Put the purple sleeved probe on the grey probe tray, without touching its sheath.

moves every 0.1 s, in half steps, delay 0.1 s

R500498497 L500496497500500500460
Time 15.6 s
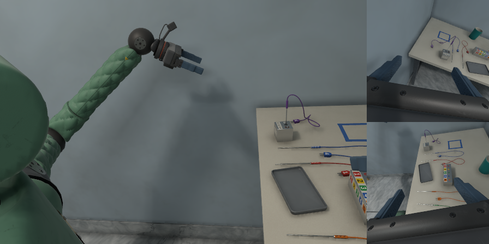C529 R570582348496559581600500505110e580616197 L504595513587549499500497400110e358643491

L512498484500498503460
L533500462501494506460
L553500443500490510460
L566502430499488512500
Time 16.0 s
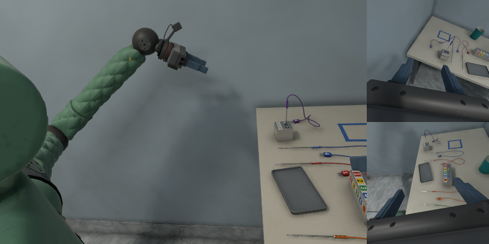C529 R570582348496559581600500505110e580616197 L509596508585552502504497400052e361642493

L572504425500488513500e604510521
L571508429500488513500
L576510430499488512500
R497496498 L575512434499488512500
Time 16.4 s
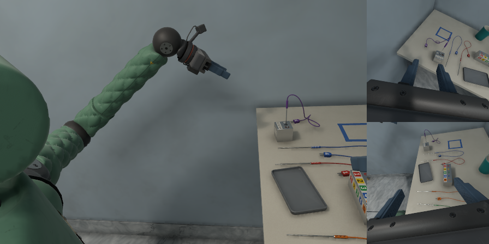C529 R570582348496559581600500505110e580616197 L526598492579560509513497401040e381642497

L577518436500488513500
L578522440500488513500
L578530450500488513500
L578540462500488513500
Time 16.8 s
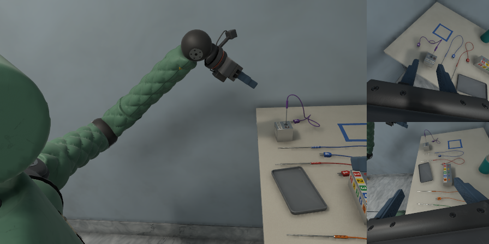C529 R570582347496559581600500505110e580616197 L544603479572568516523499403040e406643498

L567542477500490510500
L551538490501492506500
L526524500499496502500
R494496501 L509510502
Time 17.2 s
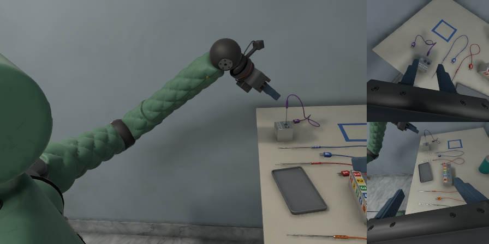C529 R570582347496559581600500505110e580616197 L558612474566572521530500404040e423645495

L499500502500500500500
hold
hold
L498498499
hold
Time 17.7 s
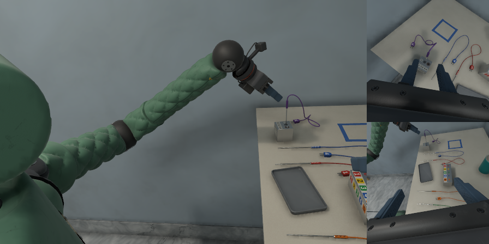C529 R570582347496559581600500505110e580616197 L558613475566573521530500405040e425645495

L494496501
L494494501
hold
hold
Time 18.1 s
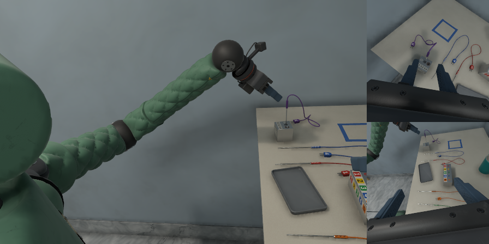C529 R570582347496559581600500505110e580616197 L558613475566573521530500405040e424645495

L499500502500500500478
L511512506
L525526510
L536538513
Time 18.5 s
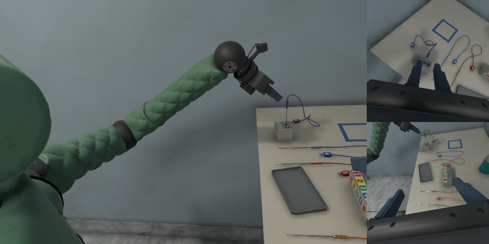C529 R570582347496559581600500505110e580616197 L560615475565573521530500405019e425646494

L537542514500500497500
L527532511
L518520506
L508506503
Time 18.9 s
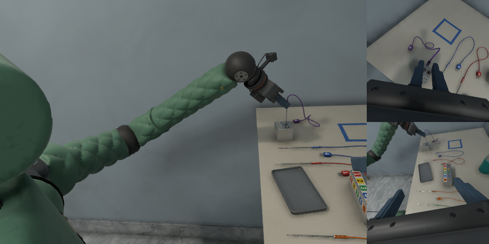C529 R570582348496559581600500505110e580616197 L567623478566572520530500405018e427650492

hold
L497498500
hold
L497498500500500500497
L497498500500500500497
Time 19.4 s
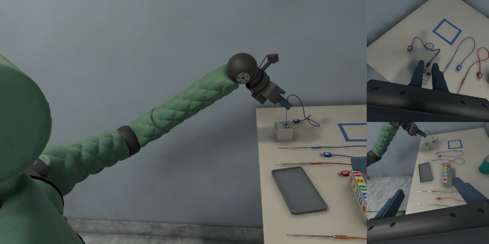C529 R570582347496559581600500505110e580616197 L568624478566572520530500404018e428650492

hold
L497496500500500500497
hold
L497498500500500500497
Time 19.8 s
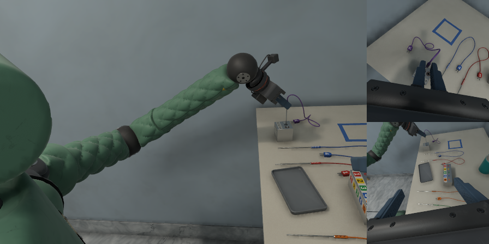C529 R570582347496559581600500505110e580616197 L568624478566572520530500404012e428650492

L497498500
L497496500500500500497
L497496500
hold
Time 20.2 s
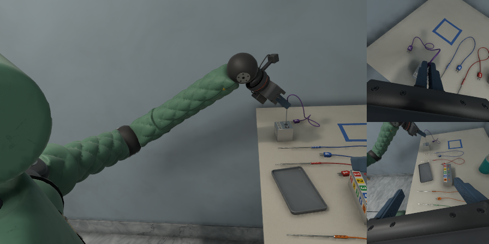C529 R570582347496559581600500505110e580616197 L568624478566572520530500404006e428650492

L497496500
L497486500e512504494
L497472500
L497458500
L497450500
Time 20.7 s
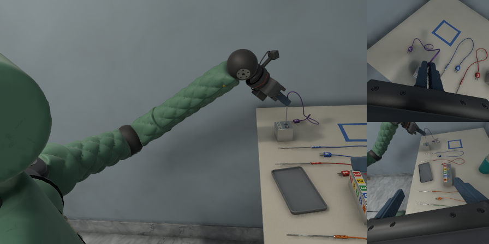C529 R570582347496559581600500505110e580616197 L568620478566572520530500404006e429649492

L497452500
L497460500
L497476500
L497492500
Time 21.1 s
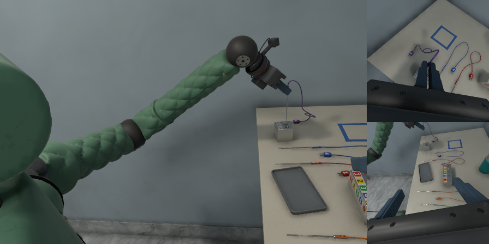C529 R570582347496559581600500505110e580616197 L568611478566572521530500405006e433645493

hold
L497496500
hold
hold
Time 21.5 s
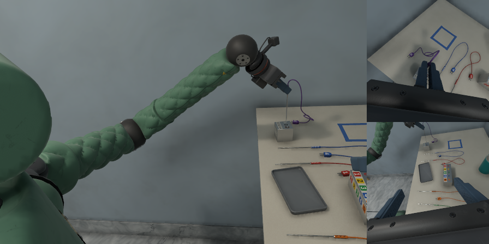C529 R570582347496559581600500505110e580616197 L568611478566572520530500404006e433644493

L492488481492494504500
L488482460485488509500
L487486452480482515500
L488494454475480519500
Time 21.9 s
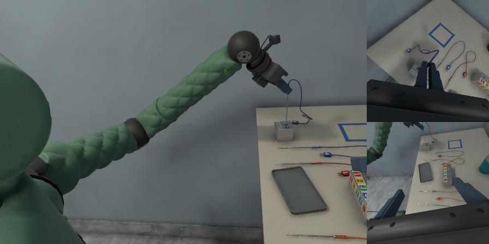C529 R570582347496559581600500505110e580616197 L567609472561577519536494407006e437643492

L488502457472480519500e532478498
L488506457474480517500e514454511
L485508458474480517500e509446515
L485508458472480519500e507448513
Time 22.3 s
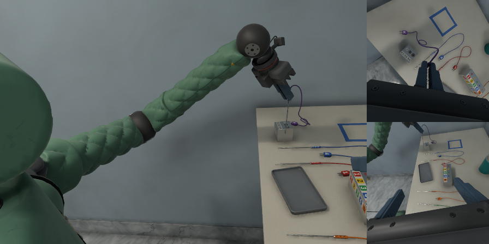C529 R570582348496559581600500505110e580616197 L565610463548587511551483416006e443637492

L487510459472480519500e506450512
L489512459474480517500e504450511
L489516459474480517500e503454510
L488516460472480519500e501460508
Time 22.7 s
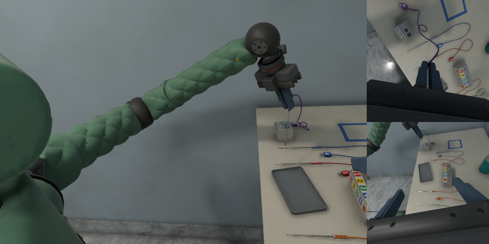C529 R570582347496559581600500505110e580616197 L563614453534594500566476429006e443625495

L487518462471478518500e505472504
L489518463472478516500e503480502
L489518463474480517500e510496497
L490520461472480519500e513514493
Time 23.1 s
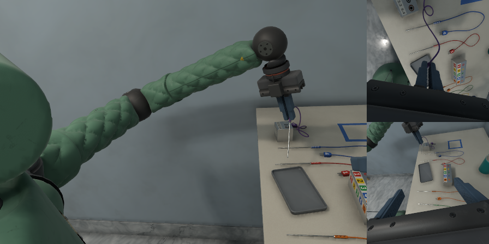C529 R570582347496559581600500505110e580616197 L561618445523596485580473447006e443618497

L491524463472480519500e517530488
L492524465474480517500
L490524467474480517500
L490524467474480517500
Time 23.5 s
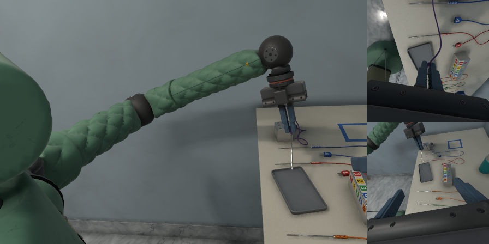C529 R570582347496559581600500505110e580616197 L560624437513594468591476466006e445622496

L490526467474478517500
L491528470474478517500
L492528471474480517500
L492530471474480517500
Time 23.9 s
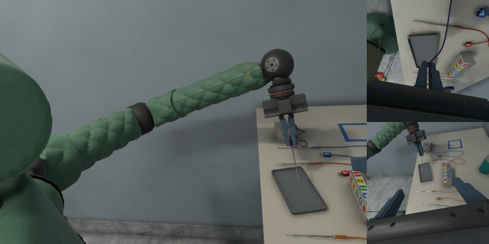C529 R570582347496559581600500505110e580616197 L558630430507587451598484486006e444630494

L494530472471480518500
L493530477474480517500
L495530481479484514500
L494526485484488510500
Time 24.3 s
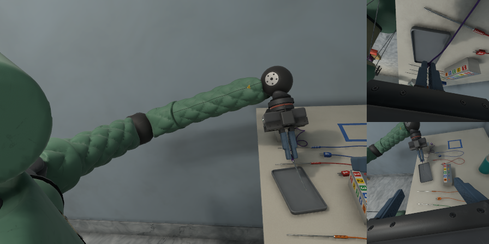C529 R570582347496559581600500505110e580616197 L557637424505576436600496503006e441639492

L496514492491494505500
L497502498
hold
hold
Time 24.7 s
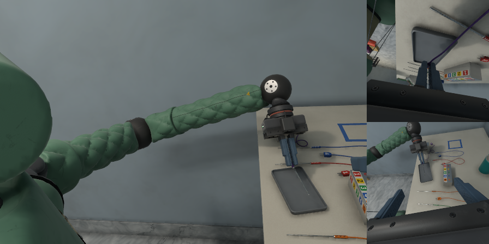C529 R570582347496559581600500505110e580616197 L557640422505573431600500507006e440643491

hold
hold
hold
hold
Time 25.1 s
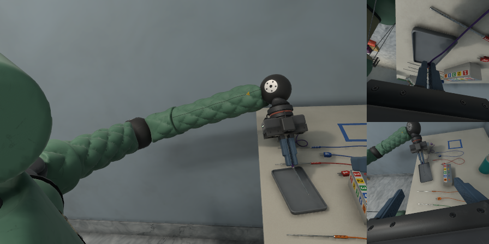C529 R570582347496559581600500505110e580616197 L557640423505573431600500507006e440643491

hold
hold
hold
hold
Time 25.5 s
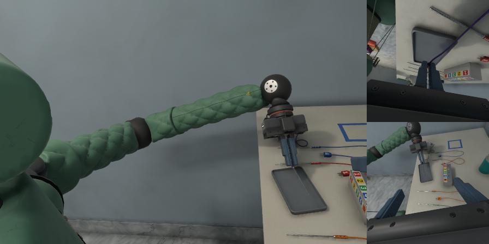C529 R570582347496559581600500505110e580616197 L557640422505573431600500507006e440643491

hold
hold
hold
hold
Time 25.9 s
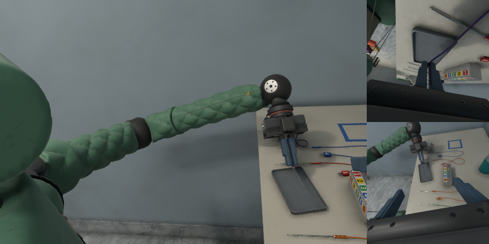C529 R570582347496559581600500505110e580616197 L557640423505573431600500507006e440643491

L497514500
L497532500
L499540502
L499536502503498500500
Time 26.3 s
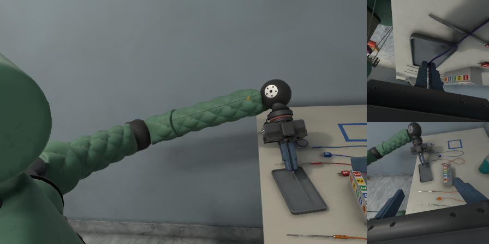C529 R570582347496559581600500505110e580616197 L557645422505573431600500507006e439644491

L497530500
L497518500
hold
L499500502
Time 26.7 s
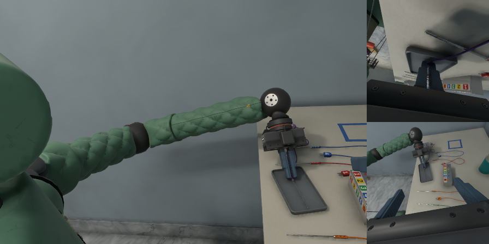C529 R570582347496559581600500505110e580616197 L557651423505573432600500508006e437647491

hold
L497498500
L497498500500500500535
hold
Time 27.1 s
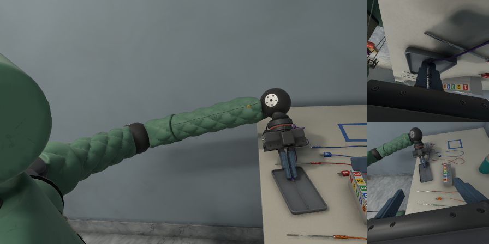C529 R570582347496559581600500505110e580616197 L557651423505573432600500508006e437647491

hold
hold
hold
hold
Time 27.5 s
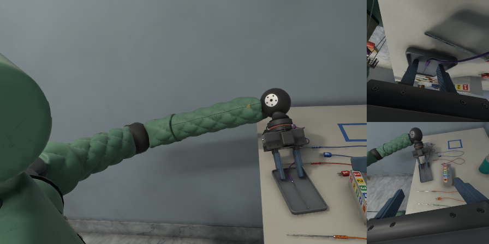C529 R570582347496559581600500505110e580616197 L557651423505573432600500507041e437647490

L497494500
L498472506
L496444515
L495422526
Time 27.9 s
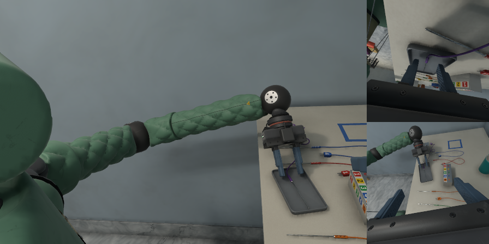C529 R570582347496559581600500505110e580616197 L557648424505573432600500507041e438646491

L494408536
L495412539
L494426536
L497458523
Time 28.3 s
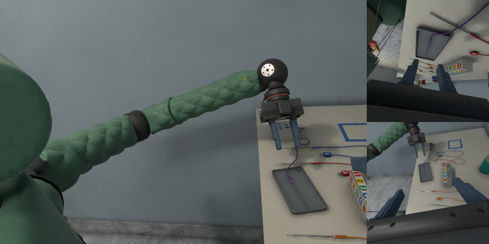C529 R570582347496559581600500505110e580616197 L556630431505573432600500508041e439637494

L498482509
hold
hold
hold
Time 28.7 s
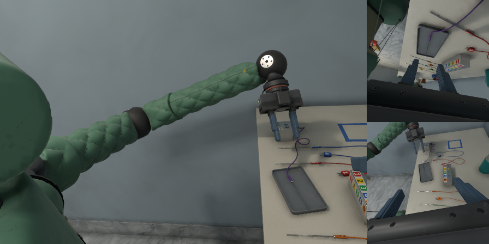C529 R570582347496559581600500505110e580616197 L556626433505573432600500507041e439634495

hold
hold
hold
hold
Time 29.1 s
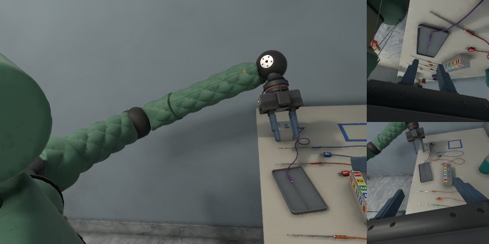C529 R570582347496559581600500505110e580616197 L556626433505573432600500507041e439634495

hold
hold
hold
hold
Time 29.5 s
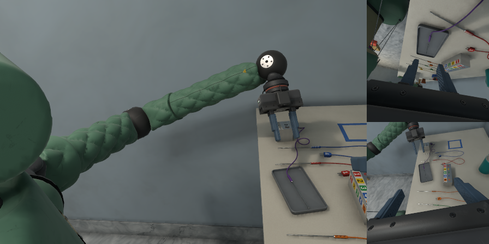C529 R570582347496559581600500505110e580616197 L556626433505573432600500507041e439634495

done
